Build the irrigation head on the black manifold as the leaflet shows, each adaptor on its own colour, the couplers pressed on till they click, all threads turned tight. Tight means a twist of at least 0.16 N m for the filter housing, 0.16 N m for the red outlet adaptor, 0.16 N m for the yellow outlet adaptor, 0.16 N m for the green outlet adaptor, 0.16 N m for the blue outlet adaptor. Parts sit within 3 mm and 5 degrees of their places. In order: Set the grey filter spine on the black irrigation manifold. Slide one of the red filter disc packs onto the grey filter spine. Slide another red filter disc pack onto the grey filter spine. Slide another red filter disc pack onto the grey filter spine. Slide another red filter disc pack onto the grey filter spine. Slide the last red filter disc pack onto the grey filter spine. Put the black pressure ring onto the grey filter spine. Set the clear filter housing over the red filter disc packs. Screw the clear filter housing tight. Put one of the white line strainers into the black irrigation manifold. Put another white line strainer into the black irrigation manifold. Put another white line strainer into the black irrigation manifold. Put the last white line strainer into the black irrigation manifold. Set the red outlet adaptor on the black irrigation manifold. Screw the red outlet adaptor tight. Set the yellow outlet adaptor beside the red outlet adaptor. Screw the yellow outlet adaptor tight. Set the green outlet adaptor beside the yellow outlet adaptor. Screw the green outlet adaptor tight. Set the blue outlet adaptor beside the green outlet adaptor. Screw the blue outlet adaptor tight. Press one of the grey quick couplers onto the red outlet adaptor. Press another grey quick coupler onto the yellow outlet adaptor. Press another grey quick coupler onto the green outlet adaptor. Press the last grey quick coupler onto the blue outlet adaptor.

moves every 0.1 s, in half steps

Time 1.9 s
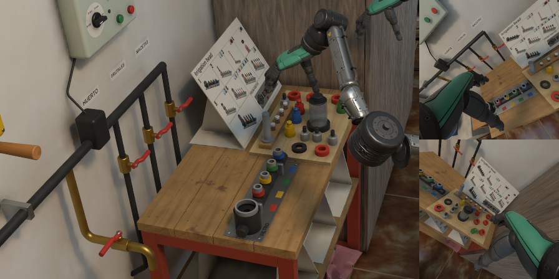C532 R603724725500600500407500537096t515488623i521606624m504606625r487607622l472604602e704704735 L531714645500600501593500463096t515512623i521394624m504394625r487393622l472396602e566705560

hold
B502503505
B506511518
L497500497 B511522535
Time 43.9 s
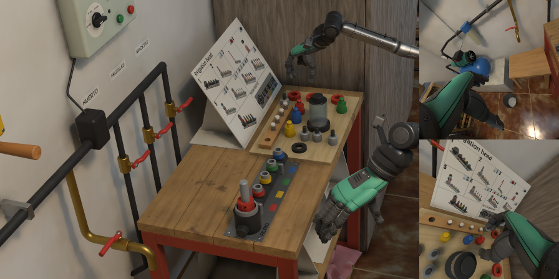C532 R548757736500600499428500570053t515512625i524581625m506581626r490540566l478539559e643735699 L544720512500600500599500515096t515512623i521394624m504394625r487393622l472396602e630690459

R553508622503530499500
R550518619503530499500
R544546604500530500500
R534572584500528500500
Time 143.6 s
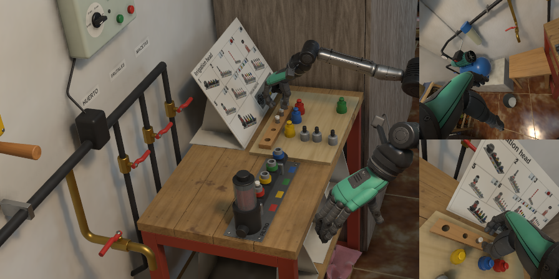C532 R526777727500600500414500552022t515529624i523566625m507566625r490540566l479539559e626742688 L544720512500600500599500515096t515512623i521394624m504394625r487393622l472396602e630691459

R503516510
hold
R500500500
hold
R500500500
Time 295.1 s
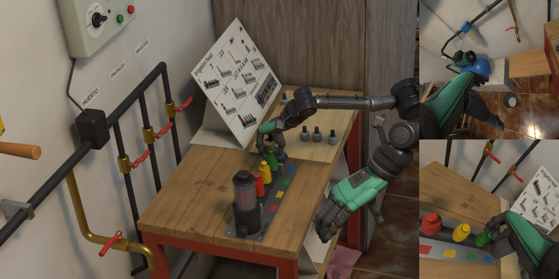C532 R516779660500600500424500565020t509529624i525564625m506564625r490542557l478541551e614749671 L544720512500600500599500515096t515512623i521394624m504394625r487393622l472396602e630690459

R499498497501536498500t513528489r499501499
R501498498500524500500
R501498498500518500500t514528489m499486494
R500498500500516500500
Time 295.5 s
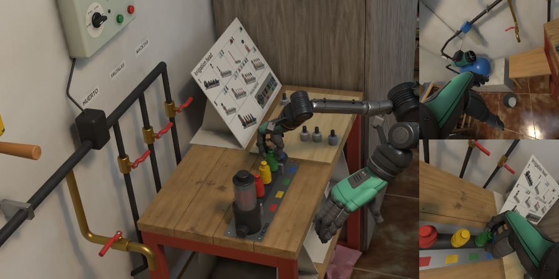C532 R516779660500600500435500576020t509530623i525564625m506564625r490542556l478541551e611749666 L544720512500600500599500515096t515512623i521394624m504394625r487393622l472396602e630690459

R500498500500500500500t515528489
hold
Rt516528489r500501500
R500498500
hold
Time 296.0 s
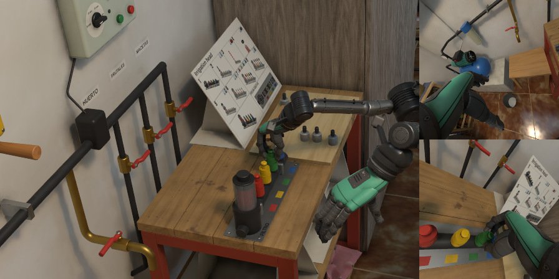C532 R516779660499600500434500575019t511529624i525564625m505564625r490543556l478541551e612749666 L544720512500600500599500515096t515512623i521394624m504394625r487393622l472396602e630690459

hold
R501498498500512500500t516529488i496484494
R501498498501526498500
R501498498501526498500
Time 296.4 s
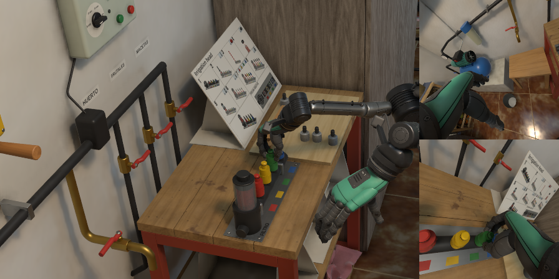C532 R516779660500600500442500581020t513529624i525564625m505564625r490543556l478541551e610749664 L544720512500600500599500515096t515512623i521394624m504394625r487393622l472396602e630690459

R501496498500516500500
hold
hold
Rt510520494i497490497m500492497
Rt502505499i499497499m500498499
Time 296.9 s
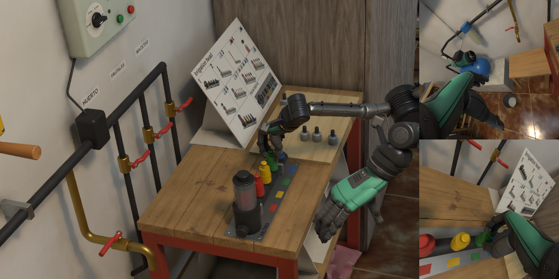C532 R516779660499600501445499583020t513529624i524565625m505564625r490543556l478541551e609749663 L544720512500600500599500515096t515512623i521394624m504394625r487393622l472396602e630690459

R500494500t500499500i500501500m500501500
R502492501t500499500i500501500m500501500
R502482501t501499500i500502500m500501500
R502468501t501498500i500502500m500502500
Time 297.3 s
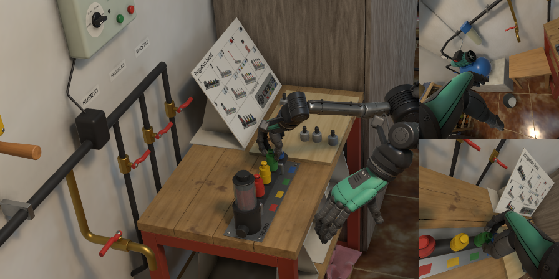C532 R516777660499600500445500584025t513526624i525567625m505566625r490543556l478541551e609749663 L544720512500600500599500515096t515512623i521394624m504394625r487393622l472396602e630690459

R504448506t501493500i500506500m500506500r500499502l500499501
R508436520501498498500t501493500i499506500m501506500r500500504l500499504
R518438551501488498500t501495500m501505500r500499504l500499503
R530452583500480500500t501499500l501499505
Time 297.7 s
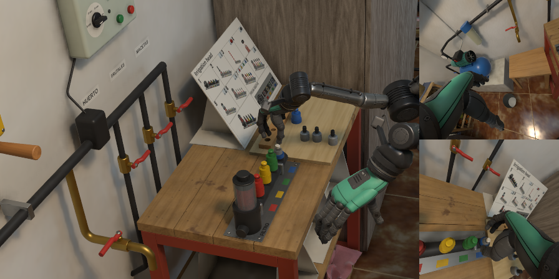C532 R518765666500600500441500581038t514520624i524573625m506573625r490542560l478540554e608747666 L543721512500600500599500515096t515512623i521394624m504394625r487393622l472396602e630690459

R538476604500476500500r500497504l501500503e558492577
R542496610500474500500r500498504
R541506612500474500500r500499504l500500502
R541510612500474500500
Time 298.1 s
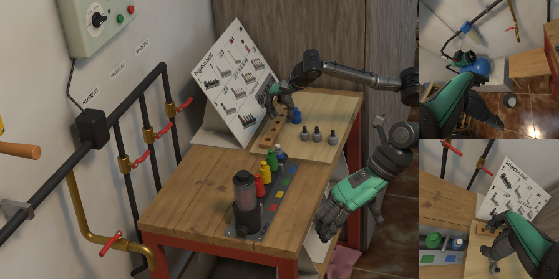C532 R526764689500600500427500569038t515520624i524573625m506573625r490540564l478540558e621745681 L544720512500600500599500515096t515512623i521394624m504394625r487393622l472396602e630690459

R540510611502474501500r500500502
R540510611502474501500l501500501
R541510612502476501500
R541510614500476500500l501499501
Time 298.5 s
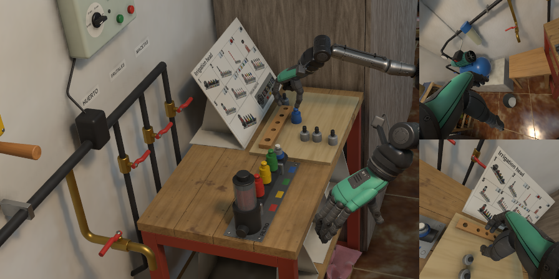C532 R535766712500600500416500554038t515520624i524573625m506573625r490540566l479540559e635741691 L544720512500600500599500515096t515512623i521394624m504394625r487393622l472396602e630690459

R540516611500476500500
R536524604502476501500
R529536582502480501500
R521544556502486501500
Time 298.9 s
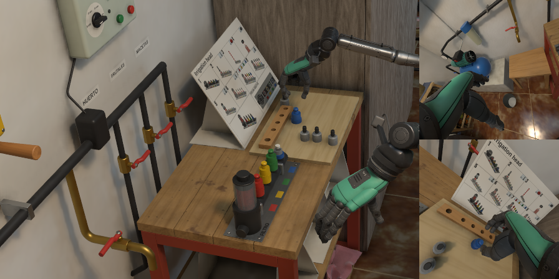C532 R542772731500600500408500539038t515520624i524573625m506573625r490540566l479539560e642737696 L544720512500600500599500515096t515512623i521394624m504394625r487393622l472396602e630690459

R509542529
R503534510500498500500
R500520500
hold
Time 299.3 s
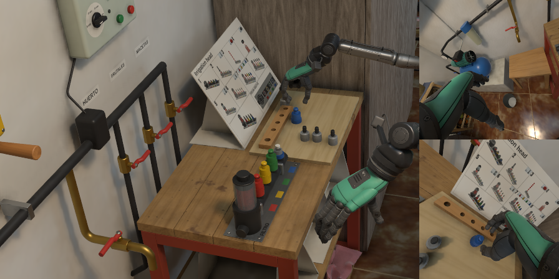C532 R542778734500600500407500537038t515520624i524573625m506573625r490540566l479539560e643738695 L544720512500600500599500515096t515512623i521394624m504394625r487393622l472396602e630690459

hold
hold
R500516500
R498534499
R498548499
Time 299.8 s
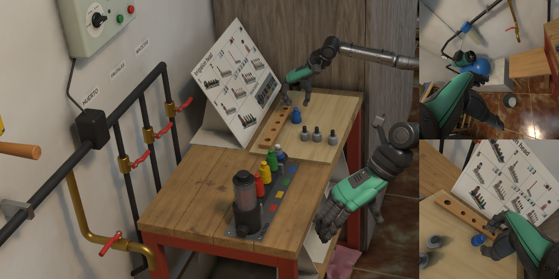C532 R542781733500600500407500538038t515520624i524573625m506573625r490540566l479539560e642739695 L544720512500600500599500515096t515512623i521394624m504394625r487393622l472396602e630690459

R497550501
R499540502
R500524500
R501510498
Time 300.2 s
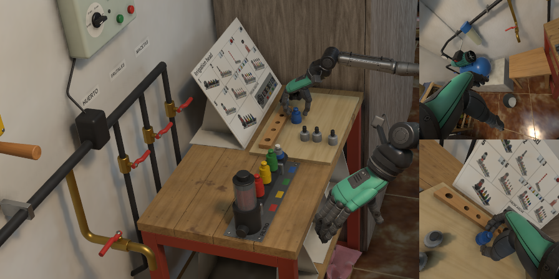C532 R542789734500600500407500538038t515520624i524573625m506573625r490540566l479539560e642741693 L544720512500600500599500515096t515512623i521394624m504394625r487393622l472396602e630690459

hold
R500500500
hold
Rt500503500i500497500m500497500
R500500500t500508500i500491500m500492500
Rt500512500i500488500m500488500
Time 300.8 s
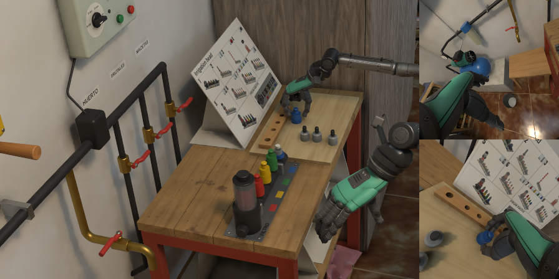C532 R542790734500600500407500538035t515522624i524572625m506572625r490540566l479539560e642741693 L544720512500600500599500515096t515512623i521394624m504394625r487393622l472396602e630690459

R500502500t500501500i500499500m500499500
Rt501507498i499497499m500498499r500501499l500500499
Rt502515495i499494498m500495497r500500497l500500497
Rt502520494i499491497m500491496l501500497
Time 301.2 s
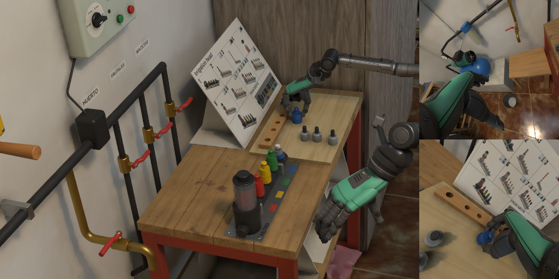C532 R542790733500600500407500538024t515528624i524566625m506567625r490540566l479539559e642741693 L544720512500600500599500515096t515512623i521394624m504394625r487393622l472396602e630690459

Rt502517495i499491497r500500497
R500496500i498490497m500490496r500500497l501501497
R500490500t501517495m500491497
R501482498t501511497i499494498m500494498r500500497l500500498
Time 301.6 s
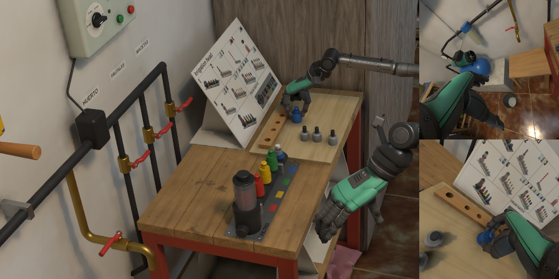C532 R542790733500600500407500538021t515529624i524565625m506566624r490540562l479540555e642741693 L544720512500600500599500515096t515512623i521394624m504394625r487393622l472396602e630690459

R497474490500494500500r500500497l500500498
R493466478500484500500i499494499l500500498
R488464462502466501500t501512497r500501497l500501498
R484466448502452501500
